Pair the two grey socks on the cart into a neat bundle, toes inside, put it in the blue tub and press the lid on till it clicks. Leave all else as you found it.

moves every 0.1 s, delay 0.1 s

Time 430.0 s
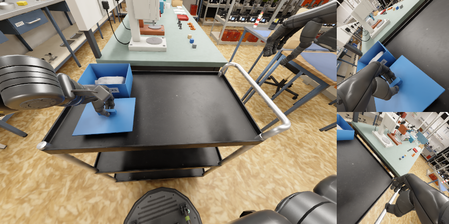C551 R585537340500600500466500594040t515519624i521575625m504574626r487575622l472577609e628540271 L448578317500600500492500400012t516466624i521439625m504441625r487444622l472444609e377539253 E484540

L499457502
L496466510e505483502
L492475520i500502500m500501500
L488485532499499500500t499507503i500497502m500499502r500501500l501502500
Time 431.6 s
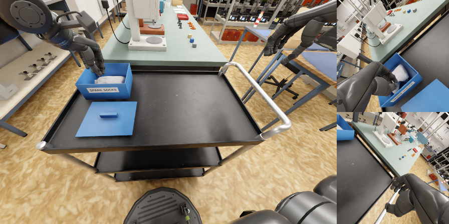C551 R585537340500600500466500594040t515519624i521575625m504574626r487575622l472577609e628539270 L439562343500600499494499400007t515463624i521441626m504440626r487439623l471438611e385533262 E484540

L507501474501501500500t500524500i500479499m500483499r501482499l501480498
L509502470i499488499m500490499r501490499l502489498
L509504470500501500500r500496499l502494498
L508505471500501500500
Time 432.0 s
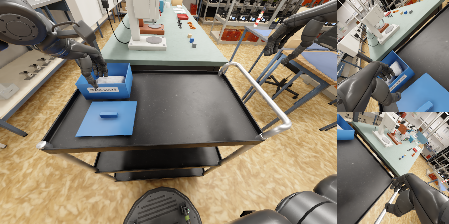C551 R585537340500600500466500594040t515519624i521575625m504574626r487575622l472577609e628539270 L442563332500600500493500400050t515486624i521420625m504421625r488420622l472419609e381533258 E484540

L508508474l500498500
L507512476
L506516479
L504517482
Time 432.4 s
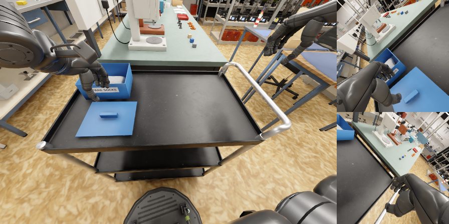C551 R585537340500600500466500594040t515519624i521575625m504574626r487575622l472577609e628539271 L446568322500600500493500400052t515487624i521420625m504420625r487419621l472417609e378535254 E484540

L504516485
L502512489
L501507493
hold
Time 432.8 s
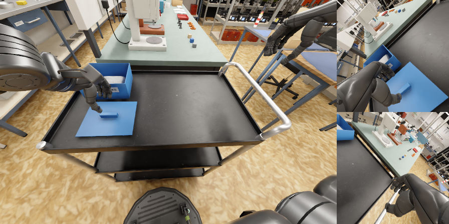C551 R585537340500600500466500594040t515519624i521575625m504574626r487575622l472577609e628539271 L447574318500600500493500400052t515487624i521420625m504420625r487419621l472417609e377537253 E484540

hold
hold
L500503498t500495500i500504500m500504500r500504500l500504500
L500508498i500505500m500505500r500505500l500505500
L500516498500501500500t500495500i500505500r500505500
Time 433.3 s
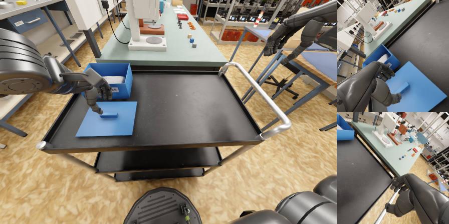C551 R585537340500600500466500594040t515519624i521575625m504574626r487575622l472577609e628539271 L447576318500600500492500400046t515484624i521423625m504423625r487422621l472420609e377538253 E484540

L500521498t500496500i500505500m500505500r500505500l500505500e499507500
L500524497t500496500i500505500m500505500r500505500l500505500
L500522497t500496500i500505500m500505500r500505500l500505500
L500516498t500496500i500505500m500505500r500505500l500505500
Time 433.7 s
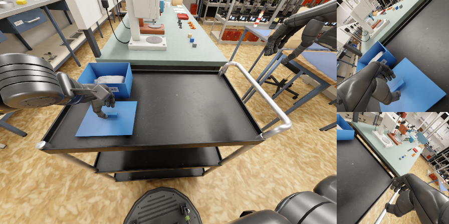C551 R585536340500600500466500594040t515519624i521575625m504574626r487575622l472577609e628539270 L448585317500600500492500400035t515479624i521429625m504429625r487428621l472426609e376542253 E484540

L500510499t500496500i500505500m500505500r500505500l500505500
Lt500496500i500505500m500505500r500505500l500505500
Lt500496500i500505500m500505500r500505500l500505500
L499499499t500496500i500505500m500505500r500505500l500505500
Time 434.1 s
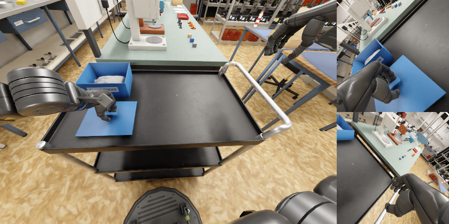C551 R585536340500600500466500594040t515519624i521575625m504574626r487575622l472577609e628539270 L448588317500600500492500400025t515475624i521435625m504435625r487434621l472432609e376543253 E484540

Lt500495500i500505500m500505500r500505500l500505500
Lt500495500i500505500m500505500r500505500l500506500
Lt500495500i500505500m500505500r500505500l500506500
Lt500495500i501500500m500505500r500505500l500506500
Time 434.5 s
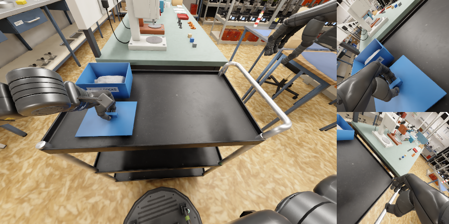C551 R585536340500600500466500594040t515519624i521575625m504574626r487575622l472577609e628539270 L448588317500600500492500400015t515470625i521440626m504441625r487440621l472439609e376543253 E484540

Lt499500500m500505500r500505500l501506500
Lt500498499i500503499m501500500r500506500l501505500
Lt500492498i499507499m501501499
Lt501486496i499509498m500502498
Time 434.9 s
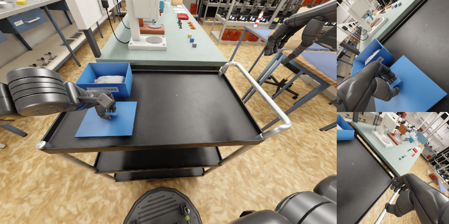C551 R585536340500600500466500594040t515519624i521575625m504574626r487575622l472577609e628539270 L448588317500600500492500400013t515470625i521441626m504443626r487446622l473445609e376543253 E484540

Lt501483495i500509497m500504498
Li500508497r501503499
Lt501483495i500509497l500501500
hold
L499495499t501484495
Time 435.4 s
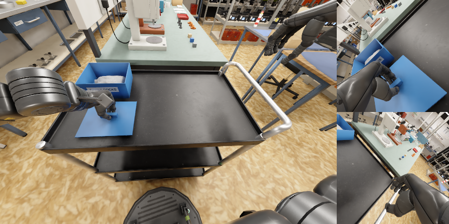C551 R585536340500600500466500594040t515519624i521575625m504574626r487575622l472577609e628539271 L448588317500600500492500400011t516469625i522441626m504443625r488446622l473446609e376543253 E484540

L499489499
L500479499
L500468499
L500459499
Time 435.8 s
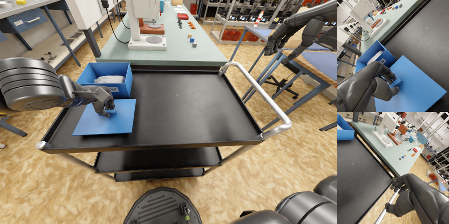C551 R585536340500600500466500594040t515519624i521575625m504574626r487575622l472577609e628539270 L448580317500600500492500400011t516468624i522441626m504443625r488446622l473447609e377540253 E484540

L499457500
L497461506
L494469515
L491478526e508490508
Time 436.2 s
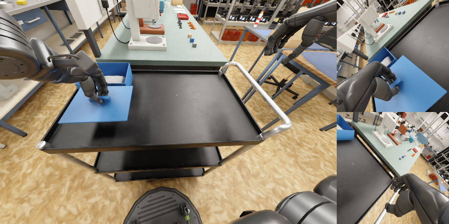C551 R585536340500600500466500594040t515519624i521575625m504574626r487575622l472577609e628539271 L447564320500600500492500400011t516468624i522441626m504443625r488446622l473447609e379533254 E484540

L487488536e510495512
L485493542500499500500e511500515
L484497544e513503518
L484497543501499500500e514502518
